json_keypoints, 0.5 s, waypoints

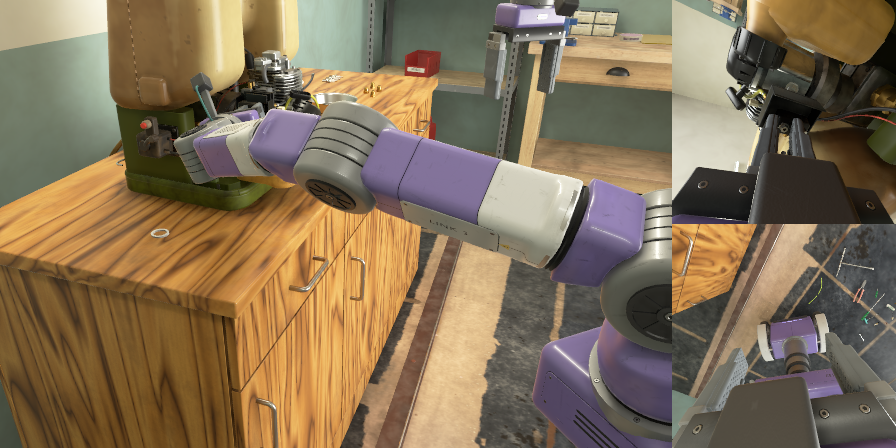R 458 3 1114, 0 0 -100, 0 -100 0, 94. L 732 364 1038, 84 -55 0, 53 81 -23, 16. Camera -249 623 1315, 82 -36 -44, -39 -92 1
{"right": {"points": [458.3, 3.2, 1233.8, 458.4, 60.1, 1113.8, 458.3, -53.9, 1113.8]}, "left": {"points": [631.3, 430.3, 1038.5, 741.3, 379.2, 1034.1, 721.8, 349.5, 1042.4]}}

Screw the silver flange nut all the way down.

{"right": {"points": [458.7, 3.4, 1234.3, 458.7, 60.4, 1114.2, 458.7, -53.6, 1114.3]}, "left": {"points": [631.0, 429.9, 1040.7, 733.8, 367.9, 1022.5, 729.3, 360.8, 1058.0]}}
